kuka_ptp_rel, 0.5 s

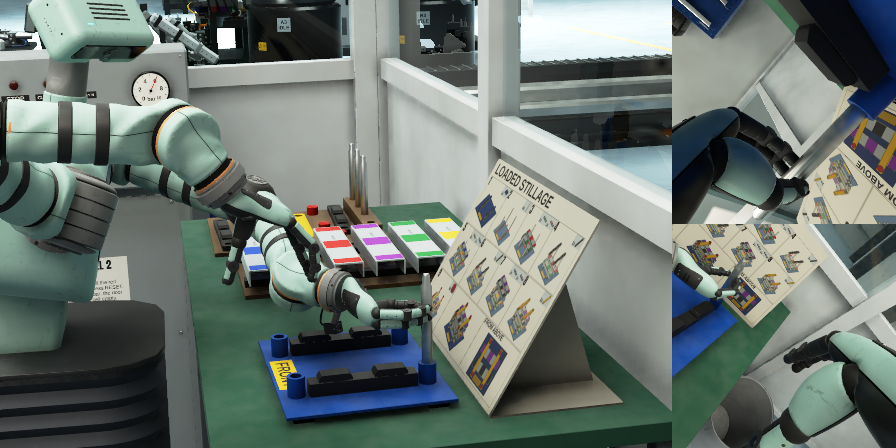R joints 77 147 -65 131 132 -55 22, 334 -446 245, -1 0 -100, 100 0 -1, 81, tips 13 -10 103, 18 89 104, 3 90 105. L joints 88 -2 -81 67 -10 -50 23, 559 -281 122, 99 -13 -2, 13 99 5, 12, tips 12 -26 105, 18 -51 106, 4 -50 106. Torso joints 191. Base. Camera 227 -1733 648, 14 96 -26, 99 -15 -3

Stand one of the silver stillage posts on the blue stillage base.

L: PTP_REL {A1 -0.12, A2 0.89, A3 -0.50, A4 3.05, A5 1.38, A6 -2.55, A7 0.13}
L: GRIP(22.9)
L: SET_thumb({thumb_x 0.3, thumb_y 9.1, thumb_z 0.8})
L: SET_index({index_x 0.1, index_y -9.2, index_z 0.6})
L: SET_middle({middle_x 0.0, middle_y -9.2, middle_z 0.6})
